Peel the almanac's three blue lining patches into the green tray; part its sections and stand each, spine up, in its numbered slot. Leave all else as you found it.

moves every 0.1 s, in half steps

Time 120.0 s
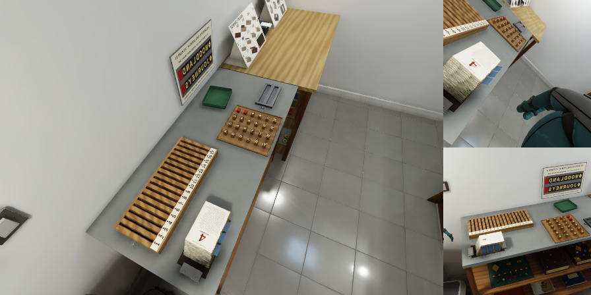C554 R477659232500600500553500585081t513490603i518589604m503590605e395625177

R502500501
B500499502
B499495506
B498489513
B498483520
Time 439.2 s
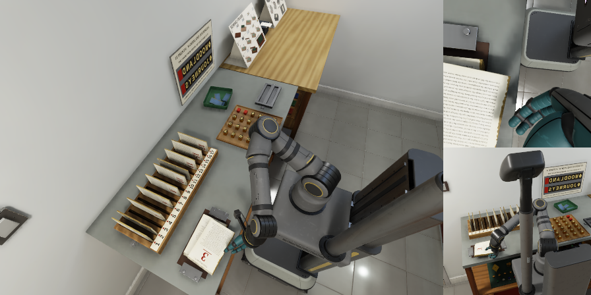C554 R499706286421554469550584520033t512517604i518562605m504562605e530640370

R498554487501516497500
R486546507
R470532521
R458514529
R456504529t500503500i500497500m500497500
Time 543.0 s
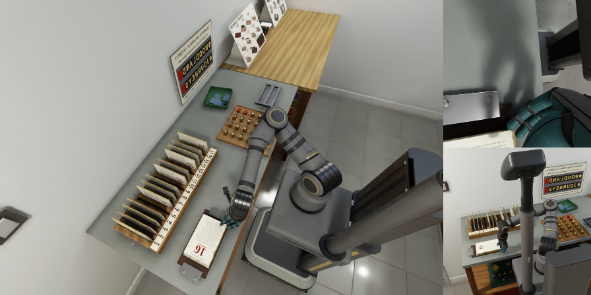C554 R494712311431570482569571514023t512522604i518557606m503558605e539642382

R489502485543500511500
R489502485545500512500m501499500
R490502487546500513500i499499499e453474410
R490502487546500513500i499498499m500498501
R490502487546500513500i499497499
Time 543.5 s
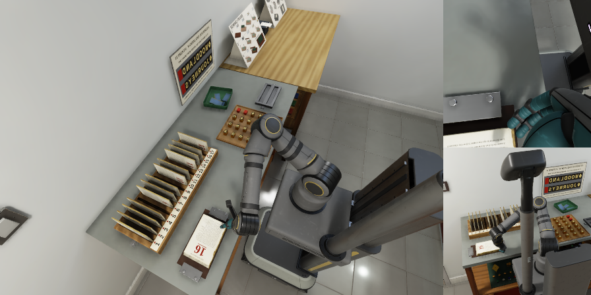C554 R494712309426568503564568535023t512522604i518558605m504556604e530635366

R492502488544502513500
R493502490542500513500m500502502
R493504490539500512500i499496499
R494504492536500511500i499495499m500504503
R495504494527500509500m500505503
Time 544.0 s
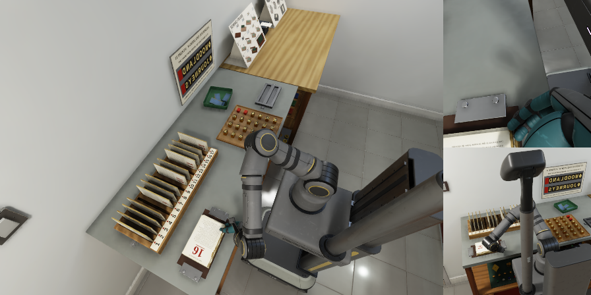C554 R494712307422559521560560554020t512522604i517556605m504553604e524634350

Ri500500501
R494502501m499507503
Rm499508503
Rm499508504
Rm499509504
R495502504494500501500m499510504
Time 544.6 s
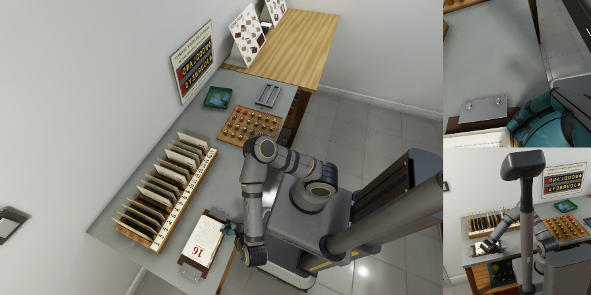C554 R494712307421556525558557557020t512522604i517556606m504553604e523635346

R497500508483500497500
R501498511473500495500m499511504
R503496512465500492500
R510492515465500492500m499512504e528496573
R516490519471500494500
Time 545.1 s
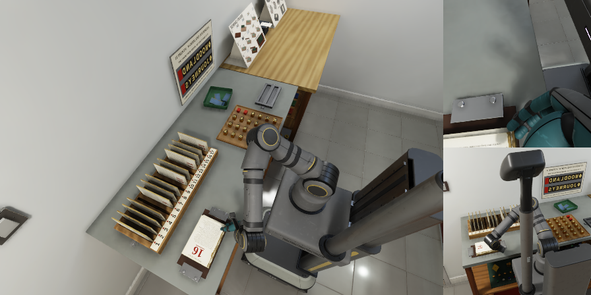C554 R495712308423563513561565546023t512522604i517556606m503559607e527633355

R518490518478500495500
Rm500498499
Rm501493497
Rm501492497
R501498502
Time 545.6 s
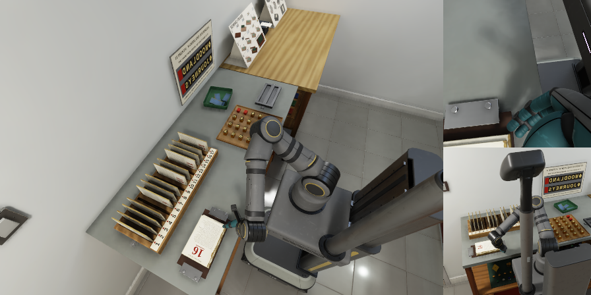C554 R497711310424565508562567541023t512522604i517556606m503558606e530632363

hold
R502496504
R504486509
R503476516
R481476516498494492500
R450484511496484482500
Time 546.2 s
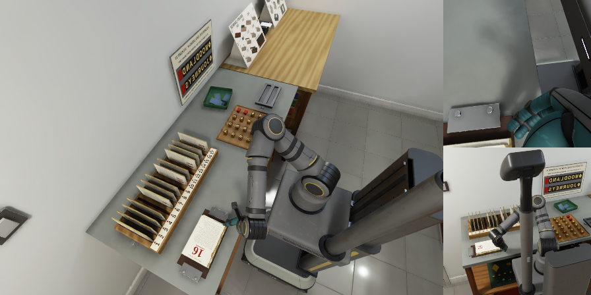C554 R497708311425566508562566541022t512522604i517556606m504557605e532631365

R410492503493474470500
R384496493489466463500
R368500487488462461500e453562485
R361502482487460459500e443572463
R360506480487460459500
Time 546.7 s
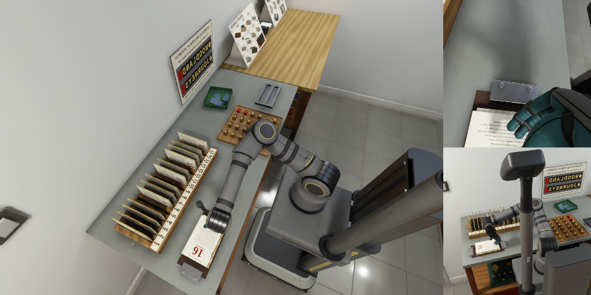C554 R476707309443581489567554551022t512522604i517556606m504557605e526640364

R364510478487460459500
R386516479490466465500
R414518481491472471500
R449520486493482481500
R475516490497488488500
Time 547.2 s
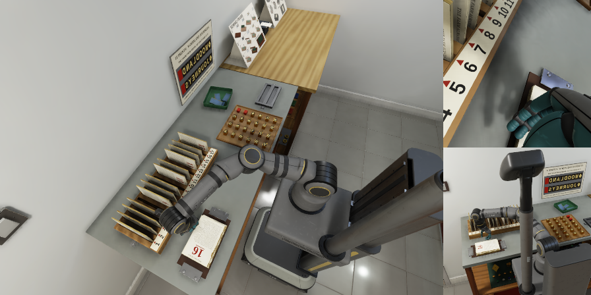C554 R455711304469591473566541563022t512522604i517556606m504557605e516653347

R500512491
R517506490
R533500485
R542498482
R548498480
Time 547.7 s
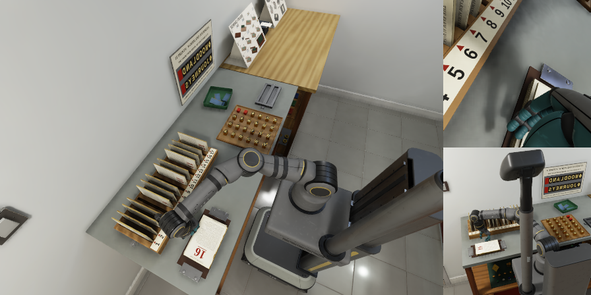C554 R458712302471592472565540564022t512522604i517556606m504556605e516653347

R549498481
R540490486497502504500m500501500
R536480492494506507500
R551468491487518519500
R578460487481530529500e540458585
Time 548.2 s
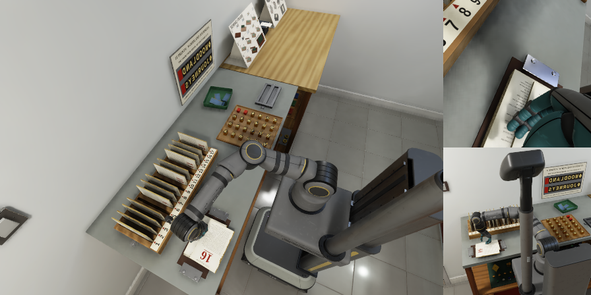C554 R466710298467590471565544561022t512522604i517556606m504557605e518649353

R605464483474540539500
R619472479471544542500
R626482476471544542500
R622490473473542542500e555450547
R607498474476536534500e541460525
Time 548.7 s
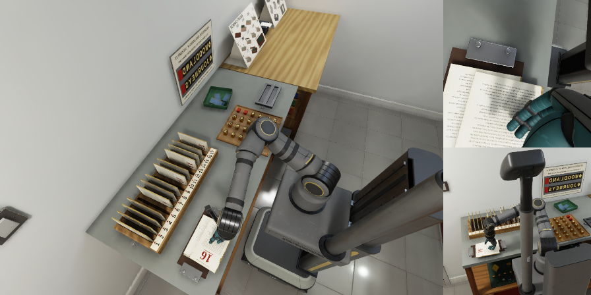C554 R487704294435570471562572533022t512522604i517556606m504557605e529639369

R584502476482526526500
R552502484487516515500
hold
hold
hold
